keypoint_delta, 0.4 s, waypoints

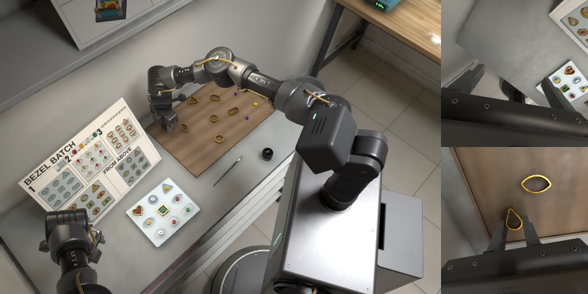R -167 1236 836, 0 100 0, 74 0 -67, 30. L -320 1077 262, 0 100 0, 27 0 96, 110. Base. Camera 1267, 4 86 52, 100 -4 0

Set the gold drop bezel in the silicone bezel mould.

R542464437500499492499499510 L500500500 B500500500
